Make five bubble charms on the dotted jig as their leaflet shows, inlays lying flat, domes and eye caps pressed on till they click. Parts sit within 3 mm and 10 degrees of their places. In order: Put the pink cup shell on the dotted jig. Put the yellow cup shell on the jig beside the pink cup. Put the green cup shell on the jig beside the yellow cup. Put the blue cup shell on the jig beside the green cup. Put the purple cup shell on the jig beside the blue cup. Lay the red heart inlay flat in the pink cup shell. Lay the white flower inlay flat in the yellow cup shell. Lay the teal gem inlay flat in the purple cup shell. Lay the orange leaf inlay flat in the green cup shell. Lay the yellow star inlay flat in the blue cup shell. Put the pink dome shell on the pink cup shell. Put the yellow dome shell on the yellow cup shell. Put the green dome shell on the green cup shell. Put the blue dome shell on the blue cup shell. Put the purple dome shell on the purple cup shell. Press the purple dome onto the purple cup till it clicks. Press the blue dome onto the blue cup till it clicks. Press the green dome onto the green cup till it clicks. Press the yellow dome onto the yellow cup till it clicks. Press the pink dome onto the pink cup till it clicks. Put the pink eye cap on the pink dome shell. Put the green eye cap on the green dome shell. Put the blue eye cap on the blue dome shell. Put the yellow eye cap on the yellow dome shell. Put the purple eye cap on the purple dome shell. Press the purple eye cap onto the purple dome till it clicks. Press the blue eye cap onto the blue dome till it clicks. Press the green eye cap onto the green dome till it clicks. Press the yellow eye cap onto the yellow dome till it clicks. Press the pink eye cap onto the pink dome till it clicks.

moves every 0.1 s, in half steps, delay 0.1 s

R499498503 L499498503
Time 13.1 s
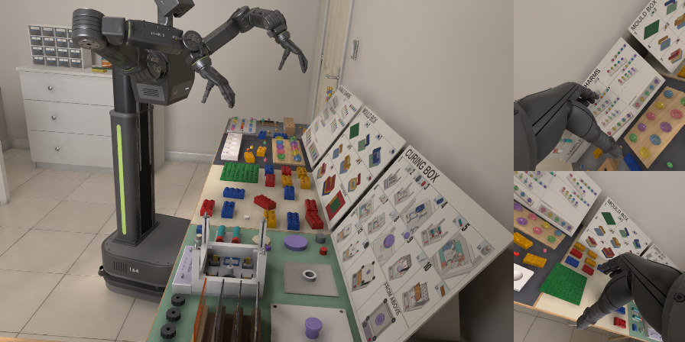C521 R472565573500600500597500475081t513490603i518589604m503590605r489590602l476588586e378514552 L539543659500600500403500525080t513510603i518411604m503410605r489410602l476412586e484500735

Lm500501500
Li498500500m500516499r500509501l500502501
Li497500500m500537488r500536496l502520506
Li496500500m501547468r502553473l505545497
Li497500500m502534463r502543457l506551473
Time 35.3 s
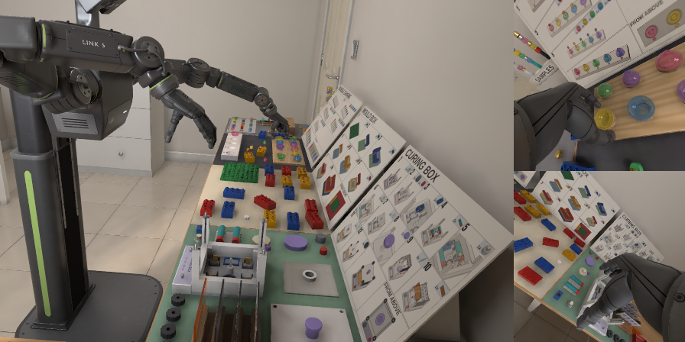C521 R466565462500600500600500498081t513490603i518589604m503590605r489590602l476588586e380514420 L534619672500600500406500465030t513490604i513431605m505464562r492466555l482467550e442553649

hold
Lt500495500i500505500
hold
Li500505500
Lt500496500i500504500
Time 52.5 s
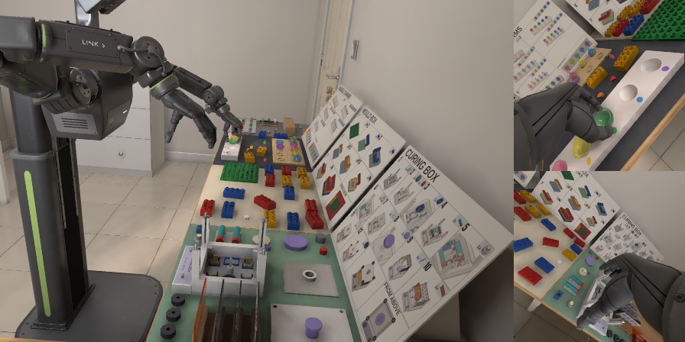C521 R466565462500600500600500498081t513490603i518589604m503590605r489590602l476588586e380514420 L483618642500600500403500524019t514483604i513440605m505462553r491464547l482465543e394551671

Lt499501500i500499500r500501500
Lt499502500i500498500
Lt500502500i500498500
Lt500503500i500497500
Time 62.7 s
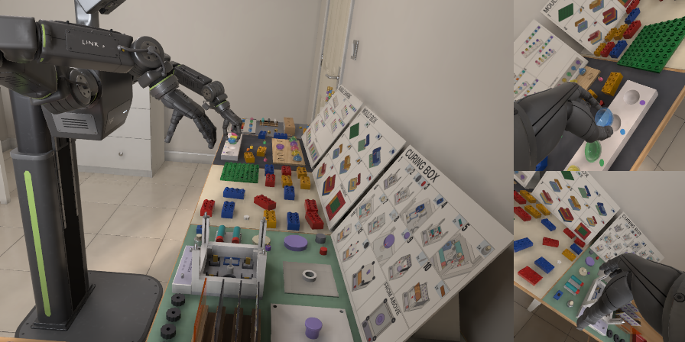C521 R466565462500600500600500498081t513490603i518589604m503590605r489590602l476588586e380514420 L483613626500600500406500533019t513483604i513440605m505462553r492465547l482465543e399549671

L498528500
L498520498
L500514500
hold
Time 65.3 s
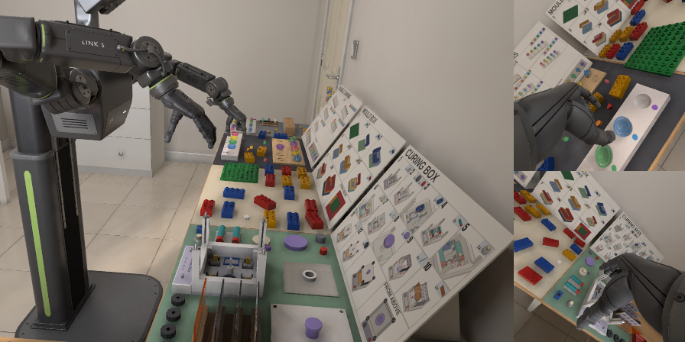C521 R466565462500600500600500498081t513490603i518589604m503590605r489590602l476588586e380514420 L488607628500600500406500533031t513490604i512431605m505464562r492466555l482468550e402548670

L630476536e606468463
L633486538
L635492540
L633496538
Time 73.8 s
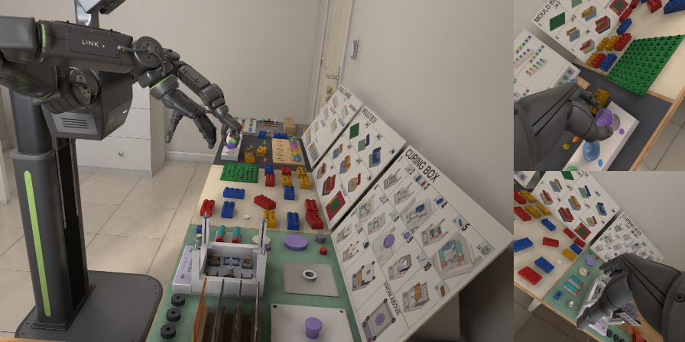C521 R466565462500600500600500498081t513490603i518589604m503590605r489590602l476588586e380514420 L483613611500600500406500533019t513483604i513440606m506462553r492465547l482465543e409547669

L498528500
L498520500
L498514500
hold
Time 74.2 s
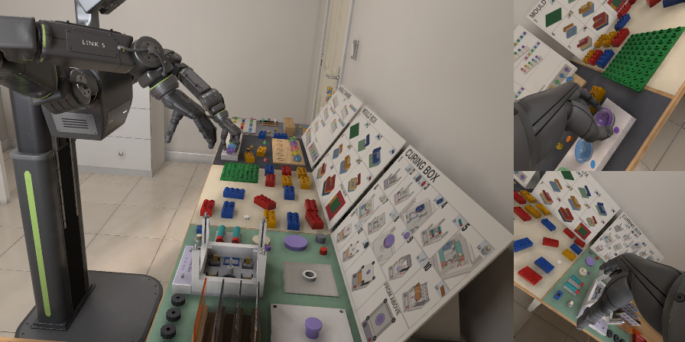C521 R466565462500600500600500498081t513490603i518589604m503590605r489590602l476588586e380514420 L483618611500600500406500533019t513483604i513440606m506462553r492465547l482465543e410548668

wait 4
Lt500496499i500504499
Lt500499500i500500501
Lt500501500i500499500
Lt500501500i500498500
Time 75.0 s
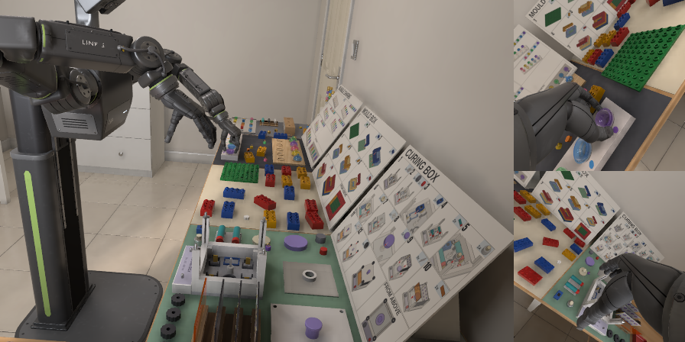C521 R466565462500600500600500498081t513490603i518589604m503590605r489590602l476588586e380514420 L483618611500600500406500533020t513484604i512440606m506462553r492465547l482465543e411548668

Lt500502500i500497500
Lt500503500i500496500
Lt500505500i500491500m500501503r500501502l500500502
Lt500503500i500491500m500501506r500501505l500501503
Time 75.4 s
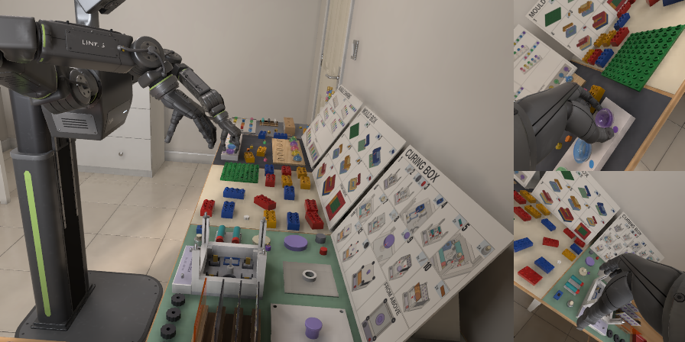C521 R466565462500600500600500498081t513490603i518589604m503590605r489590602l476588586e380514420 L483618611500600500406500533023t513486605i512439606m506462553r492465547l482465543e410548668

Lt500501500i500492499m500501506r500501505l500502505
Li500495499m500500505
L498494500m500500504r500500502l500500502
L498482500t500499500i500502500r500500502l501500501
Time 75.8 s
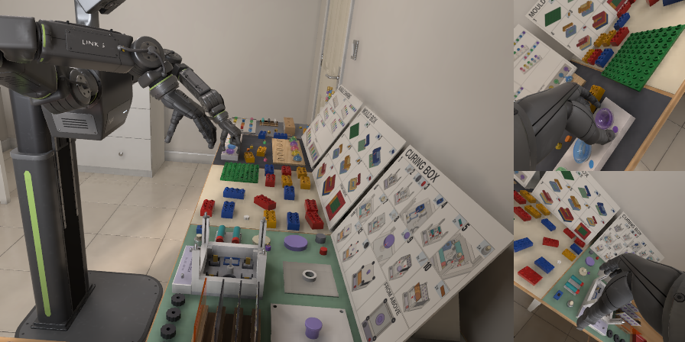C521 R466565462500600500600500498081t513490603i518589604m503590605r489590602l476588586e380514420 L483618611500600500406500533030t512489605i512430605m506464559r492466553l482467547e411548668

L500460502500502498500i500503501l501500501
L507436505500506498500i500503501r500500502l500500501
L527428518500512500500l500500502
L556436539500520500500i500501500
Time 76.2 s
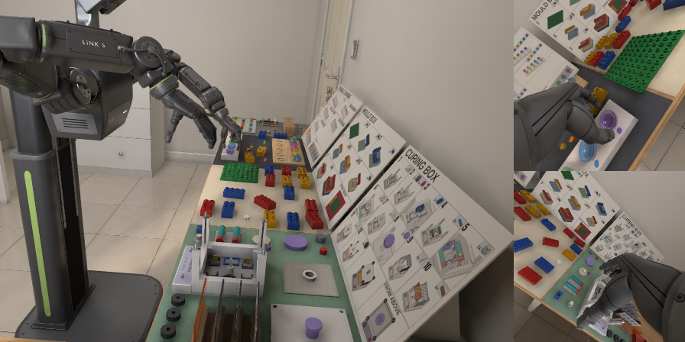C521 R466565462500600500600500498081t513490603i518589604m503590605r489590602l476588586e380514420 L483614611501600500406501534028t513488605i512432605m505464562r492466555l482467549e409548669

L578454552500522500500e527476490
L586472554500522500500e538474486
L575486548500518498500
L556498537500514498500
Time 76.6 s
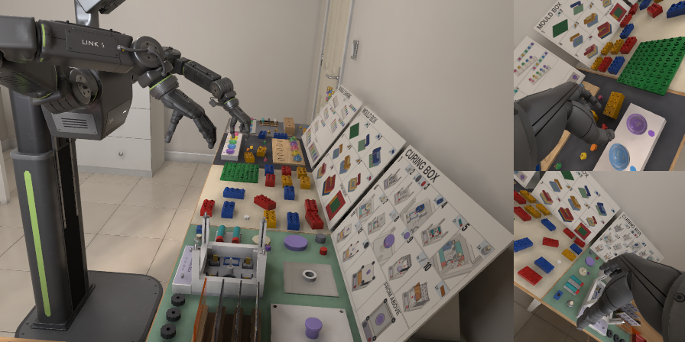C521 R466565462500600500600500498081t513490603i518589604m503590605r489590602l476588586e380514420 L493606617500600500410500543027t513488605i513433606m505464562r492466556l482467550e411545668

L534504524
L516510514
L507512505
hold
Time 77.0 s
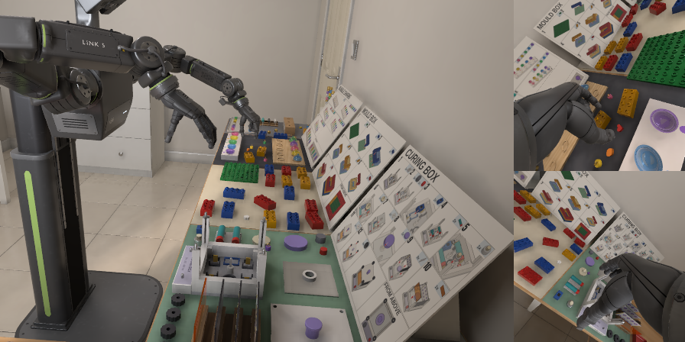C521 R466565462500600500600500498081t513490603i518589604m503590605r489590602l476588586e380514420 L500606622500600499413500549027t513488605i513433606m505464562r492466556l482467550e416543666

hold
hold
hold
hold
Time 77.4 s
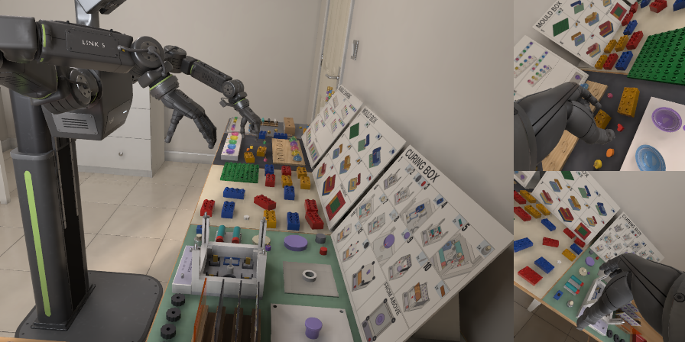C521 R466565462500600500600500498081t513490603i518589604m503590605r489590602l476588586e380514420 L500608622500600500413501549027t513488605i513433606m505464562r492466556l482467550e416544666

hold
L498498500
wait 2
L498500502500496500500t500495500i500506500
L498502502500490500500t500490500i500511500
L496516503t500495499i500505499r500500499l500500499
L496530503t500499500i500502500r500501500l500500499
L498544500t500497500i500503500l501500500
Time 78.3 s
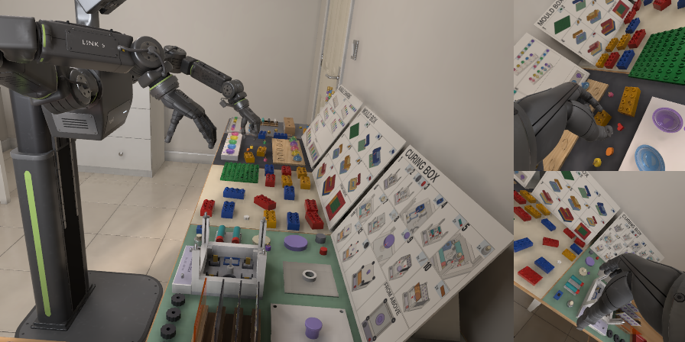C521 R466565462500600500600500498081t513490603i518589604m503590605r489590602l476588586e380514420 L500608622500600500411501546016t513481604i513441605m506464562r492466555l482467550e416544666

L498550500t500497500l500500501
L498552500t500499500i500501500
L498552500t501495499i501506499r500499499l500500499
L498546500t500499500i500501500r500499500l501500500
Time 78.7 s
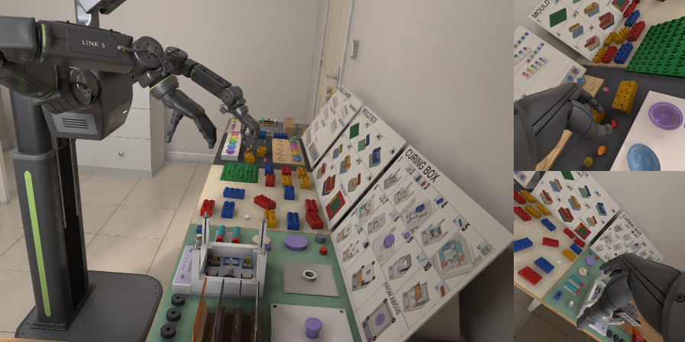C521 R466565462500600500600500498081t513490603i518589604m503590605r489590602l476588586e380514420 L500615622500600499411500545014t513480604i513443605m506464562r492467556l482467550e418545665

L498536500t500498500i500503500
L498526500t499500500i499498500
L498518500
hold
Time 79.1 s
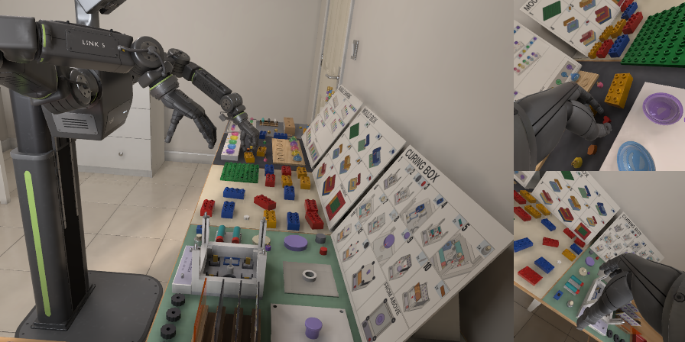C521 R466565462500600500600500498081t513490603i518589604m503590605r489590602l476588586e380514420 L500622623500600499411500545010t513478604i513445605m506464562r492466555l483467550e419547665

Li500499500
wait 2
L498500500
L498502500
hold
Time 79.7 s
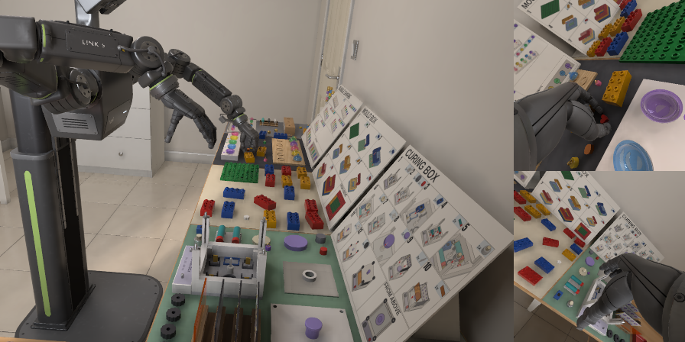C521 R466565462500600500600500498081t513490603i518589604m503590605r489590602l476588586e380514420 L500623623500600500411501545011t512477604i513444605m506464562r492466556l483467550e420547665

hold
Lt500499500i500502500
L498500498t500496500i500504500
hold
Li500505500
Lt500497501i500505500
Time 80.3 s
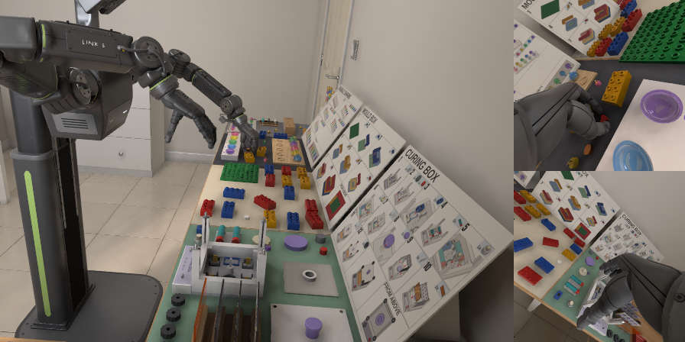C521 R466565462500600500600500498081t513490603i518589604m503590605r489590602l476588586e380514420 L500623622501600499411501545006t512474604i513446605m506464562r492466556l483467550e420548665

Li501506500
L498502500t500496500i501507500
Lt500494500i501507500
Lt501496499i501504499r500500499l500500499
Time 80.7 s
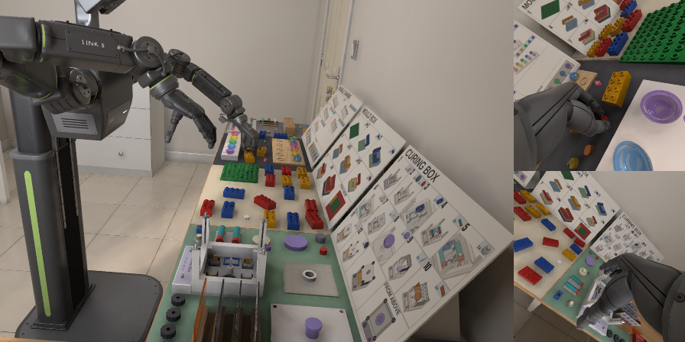C521 R466565462500600500600500498081t513490603i518589604m503590605r489590602l476588586e380514420 L500623622501600499411501545003t512472605i513450606m506464562r492466556l483467550e420548665

Lm500500499r500500498
Lm500500498l500500498
Li500504498
hold
